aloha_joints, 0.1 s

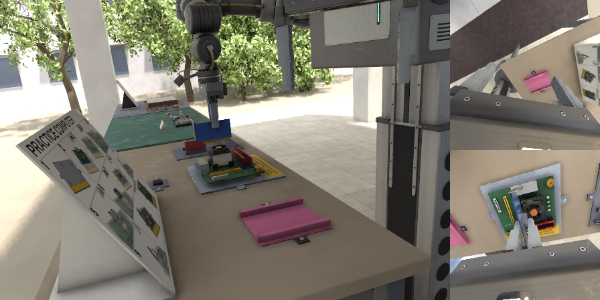R joints 103 31 -113 120 -71 2 5, 451 -218 161, 0 -1 -100, -14 -99 1, 12. L joints 128 44 -127 103 -75 23 8, 511 370 302, 0 0 -100, 69 -73 0, 110. Torso joints 777. Base. Camera 779 663 334, -36 -90 -26, -91 40 -11
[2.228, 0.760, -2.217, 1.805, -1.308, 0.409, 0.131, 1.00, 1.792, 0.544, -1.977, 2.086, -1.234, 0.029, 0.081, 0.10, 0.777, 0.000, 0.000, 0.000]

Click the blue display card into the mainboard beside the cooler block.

[2.229, 0.759, -2.216, 1.808, -1.309, 0.409, 0.135, 1.00, 1.749, 0.438, -1.978, 2.043, -1.202, -0.008, 0.137, 0.00, 0.777, 0.000, 0.000, 0.000]
